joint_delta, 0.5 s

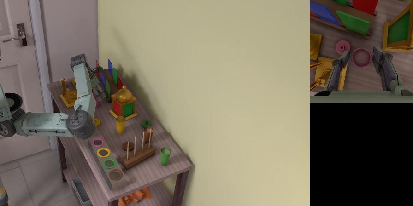R joints 53 105 -70 124 -86 87 62, 674 100 80, 37 8 -93, 22 -98 0, 60. Torso joints 575. Base. Camera 117 -1295 1288, 42 64 -64, 87 -49 8

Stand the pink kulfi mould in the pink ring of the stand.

R500500500501499499501480 B500500500
